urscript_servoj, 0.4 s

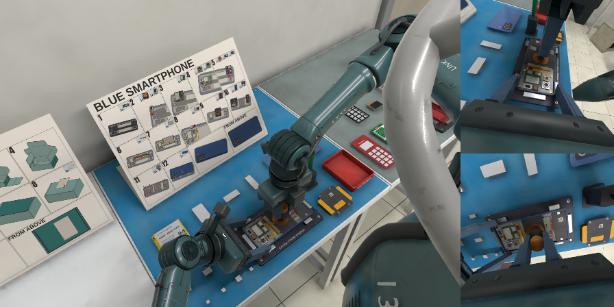R joints 86 47 -113 121 -106 70 -88, 354 -173 861, 0 0 -100, -25 -97 0, 23. L joints 38 20 -64 88 87 -58 -62, 376 -89 836, -20 -78 -59, -97 25 0, 77. Torso joints 425. Base. Camera 151 191 1525, 46 -48 -75, -77 -64 -7
servoj([1.5053, 0.8152, -1.9660, 2.1146, -1.8549, 1.2231, -1.5272]) # right
rq_move(202) # right
servoj([0.6637, 0.3408, -1.1123, 1.5342, 1.5254, -1.0096, -1.0763]) # left
rq_move(77) # left
set_torso([0.425])
set_base([0.000, 0.000, 0.0000])

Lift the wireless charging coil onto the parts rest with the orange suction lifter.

servoj([1.4828, 0.8085, -1.9743, 2.0963, -1.8771, 1.2057, -1.5295]) # right
rq_move(254) # right
servoj([0.6632, 0.3408, -1.1121, 1.5341, 1.5255, -1.0090, -1.0772]) # left
rq_move(106) # left
set_base([0.000, 0.000, 0.0001])
